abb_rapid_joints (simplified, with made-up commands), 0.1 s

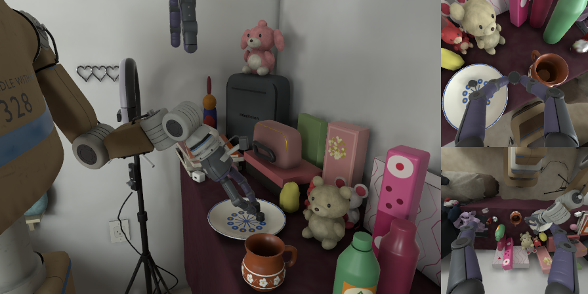R joints 156 -5 -122 79 -73 71 75, 336 -86 482, 0 0 -100, 0 100 0, 126, tips 0 -74 146, 0 74 147. L joints 24 -4 -34 96 -10 -79 113, 490 24 133, 57 -25 -78, -41 -91 -1, 18, tips 0 18 146, 0 -17 147. Torso joints 600. Camera 267 -577 496, 23 91 -34, 97 -25 0
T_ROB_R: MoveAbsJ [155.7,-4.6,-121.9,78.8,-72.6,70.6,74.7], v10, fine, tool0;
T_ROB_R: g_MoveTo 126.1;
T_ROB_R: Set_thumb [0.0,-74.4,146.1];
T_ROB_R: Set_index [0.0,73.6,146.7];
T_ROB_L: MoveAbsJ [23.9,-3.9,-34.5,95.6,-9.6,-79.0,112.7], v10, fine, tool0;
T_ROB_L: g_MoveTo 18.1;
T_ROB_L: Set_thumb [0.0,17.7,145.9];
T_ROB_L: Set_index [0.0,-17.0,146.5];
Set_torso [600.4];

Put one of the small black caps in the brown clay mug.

T_ROB_R: MoveAbsJ [155.8,-4.6,-122.0,78.7,-72.6,70.7,74.7], v10, fine, tool0;
T_ROB_L: MoveAbsJ [27.3,-4.3,-43.4,91.4,-8.6,-74.3,118.4], v400, fine, tool0;
T_ROB_L: g_MoveTo 3.1;
T_ROB_L: Set_thumb [0.0,12.7,143.9];
T_ROB_L: Set_index [0.0,-10.0,144.5];
